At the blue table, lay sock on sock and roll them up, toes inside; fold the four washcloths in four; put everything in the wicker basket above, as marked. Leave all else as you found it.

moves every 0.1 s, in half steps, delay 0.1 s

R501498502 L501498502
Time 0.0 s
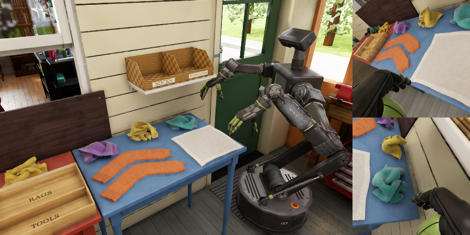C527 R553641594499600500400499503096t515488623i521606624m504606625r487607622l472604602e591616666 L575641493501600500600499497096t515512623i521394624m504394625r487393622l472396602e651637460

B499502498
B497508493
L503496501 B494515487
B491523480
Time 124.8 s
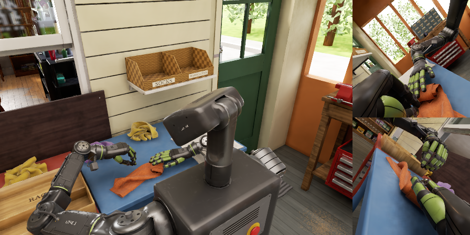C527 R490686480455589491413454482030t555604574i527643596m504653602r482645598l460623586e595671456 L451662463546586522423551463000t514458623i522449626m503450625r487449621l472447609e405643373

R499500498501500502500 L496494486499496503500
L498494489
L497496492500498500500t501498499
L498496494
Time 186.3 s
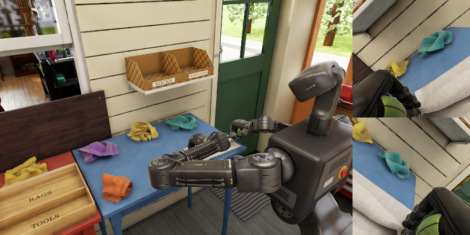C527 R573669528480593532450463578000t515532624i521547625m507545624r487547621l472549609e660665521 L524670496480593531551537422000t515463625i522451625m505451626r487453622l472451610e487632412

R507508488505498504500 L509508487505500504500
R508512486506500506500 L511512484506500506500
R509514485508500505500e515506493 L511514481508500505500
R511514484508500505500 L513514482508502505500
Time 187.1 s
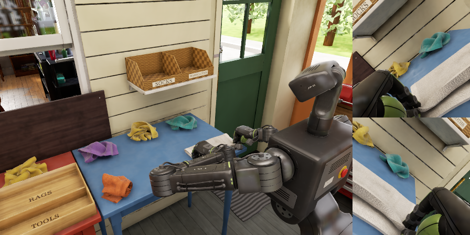C527 R576675522475588539452453574000t515533624i521547625m507545624r487547621l472549609e665669518 L528675489475588539548547426000t515463625i522451625m505451626r487453622l472451610e488639409

R504502495
L501500497
R502500499
hold
hold
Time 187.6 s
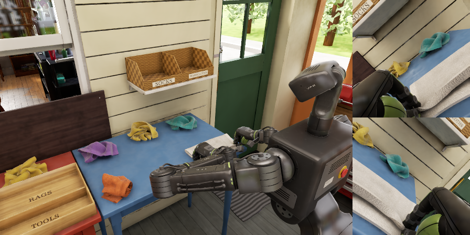C527 R577675521474588539452453574000t515533624i521547625m507545624r487547621l472549609e666669517 L528676489475588540548547426000t515463625i522451625m505451626r487453622l472451610e488639409

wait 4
R500498500t503528488i498486493m498495497r500502500l500502500 L500496500498500501500t503469486i497515493m499507496r500498500l500498500
R498494501t501516495i500499499m498504500r500508501l499507501 L499494503497500499500t501484493i498503498m499497498r499490501l499494500
R499492503499500498500t500500499i500512501m498516501r499515501l499516501 L499492503t500503498i499489500m499487500r500486500l498482501
R499494503t500492501i499517501m499521502r500518501l500518500 L499494503497500499500t500511499i499486500m500483501r500485500l500486500
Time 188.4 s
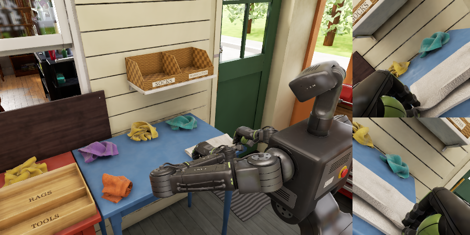C527 R576675522475589539452454574000t514538623i522553626m505550624r487555622l471557610e665669518 L528675489475589539548546425001t514462624i521446626m504446625r487444622l471443610e488639409

Rt501488502i499516500m499516501r501511500 L500496500t501513500i500484500m500486500l501490499
R500496500498500501500t500493501i499509499m500508500r501505499l501505499 Lt500509501i500491500m500494500r500494499l501495499
R502496499i500503499m500502500 Lt500502501i500498500l501496500
Lr500498500
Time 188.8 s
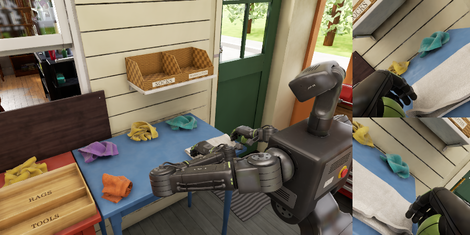C527 R576674522475589538452454575024t515527624i521567625m504566625r488566622l472569609e665669518 L528675489475589538548545425026t515474624i521432626m504433625r487434621l472433609e488638410

Ri500499500
hold
Rt500494500i500506500m500507500r500507500l500507500 L502496499t500505500i500495500m500495500r500495500l500495500
R503496498498500497500t500492500i500508500m500508500r500508500l500508500 L502494496498500497500t500508500i500492500m500492500r500492500l500492500
R506492494494500494500 L505492492494500494500
R508486490487500491500t500497500r500503500 L505486490487498491500
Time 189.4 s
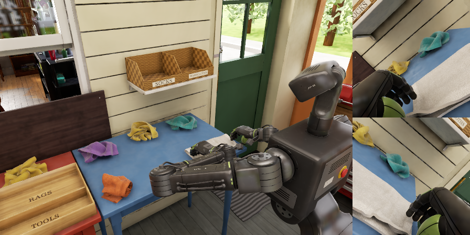C527 R577674522476590537451455575034t515522624i521571625m504572625r488572621l472574609e664668518 L528675489476590537548544425033t515477625i521429626m504429626r487428622l473426610e488638409

R510480489484500489500 L506482487484498489500
R512478492480500487500 L506478487480500487500e491464501
R513476494479500485500 L502474489479504485500e490458492
R512476497482496487500 L497472492482514490500e491466475
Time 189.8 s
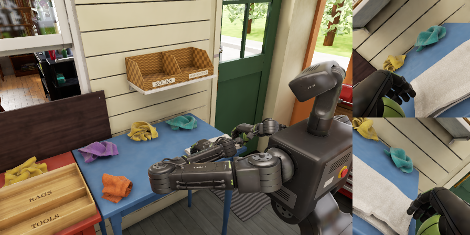C527 R579671520483595526448469580040t515519624i521574625m504574625r488575621l472576609e660667520 L529672486483595526552531420040t515481625i521425626m504425626r487425622l473423610e487633410

R514474500490490492500 L491474494487522494500
R519474504493488493500 L487474494491526496500
R521474508494490494500e520476516 L484474494491528496500
R524474511492490495500e529464519 L481472496491528496500
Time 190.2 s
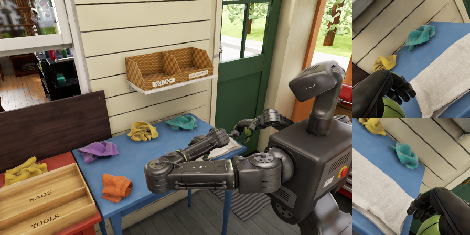C527 R582666519489598516442481579040t515519624i521574625m504574625r488575621l472576609e659663523 L528667484491598517541519411040t515481625i521425626m504425626r487425622l473423610e485626402

R526474512491490494500e537454521 L477472498491526496500
R527476513491490494500e543450520 L476474499493526497500
R525480513492492495500e543454515 L477476501493522497500
R518484510495494496500 L482482502494516499500
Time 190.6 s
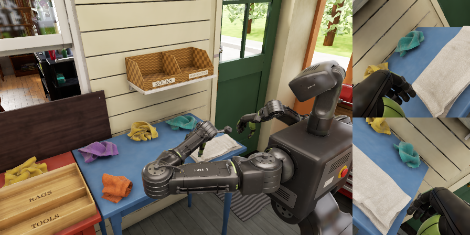C527 R588660522493599509434489575040t515519624i521574625m504574625r488575621l472576609e669651528 L522661484498599511520511403040t515481625i521425626m504425626r487425622l473423610e485621391

R512488507 L488486503497510499500
R508494505500498500500 L494494502
L497496499500502500500
hold
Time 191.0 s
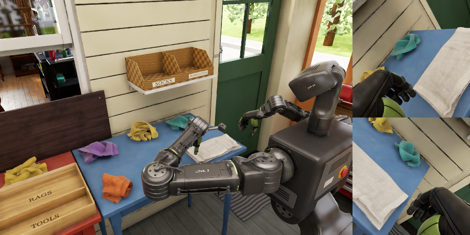C527 R590659524494600507432491573040t515519624i521574625m504574625r488575621l472576609e672649528 L520659484499600509514509401040t515481625i521425626m504425626r487425622l473423610e485620390

hold
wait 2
L503500498
hold
hold
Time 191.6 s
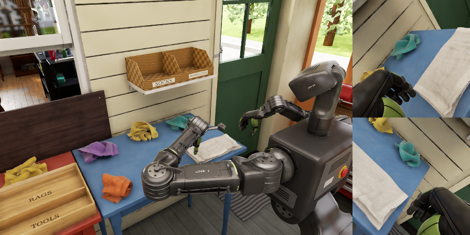C527 R590659524494600507432491573040t515519624i521574625m504574625r488575621l472576609e672649528 L520659484499600509514509401040t515481625i521425626m504425626r487425622l473423610e485620390

hold
L503498501500502500500
L503498501500508500500
R506496501 L502498503500514500500
R508496502 L502498506500520500500
